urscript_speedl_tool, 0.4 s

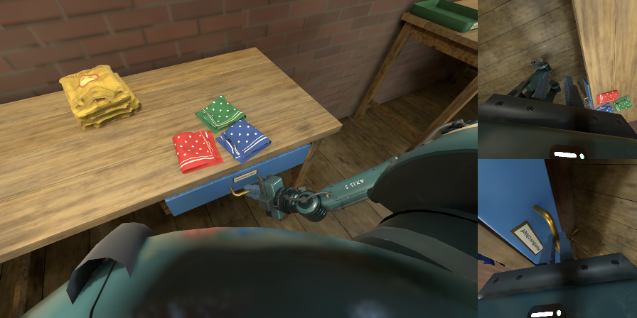R 32 585 333, -67 53 51, 25 82 -52, 10. L -421 212 6, 2 100 9, 14 -9 99, 29. Base. Head -25 52. Camera 1306, 0 79 62, 100 0 0

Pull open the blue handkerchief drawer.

speedl(in_tool([-0.002, 0.006, -0.008, 0.00, 0.00, 0.00]), a=5) # right
rq_move(244) # right
speedl(in_tool([0.000, 0.000, 0.000, 0.00, 0.00, 0.00]), a=5) # left
rq_move(189) # left
set_base([0.000, 0.000, 0.000])
set_head([0.00, 0.00])
